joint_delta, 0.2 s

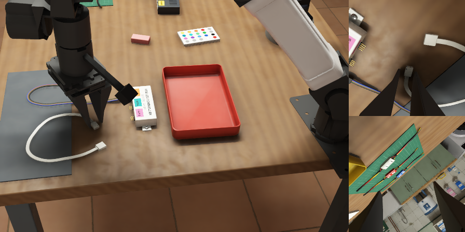R joints -17 -56 152 30 72 23, 285 -297 977, 82 7 -56, 26 84 48, 75. L joints 20 42 71 66 89 -50, 466 186 875, 1 -2 -100, 94 35 0, 20. Camera 500 774 1435, -21 -69 -69, -96 27 3

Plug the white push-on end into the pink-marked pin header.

L498500505497497495500
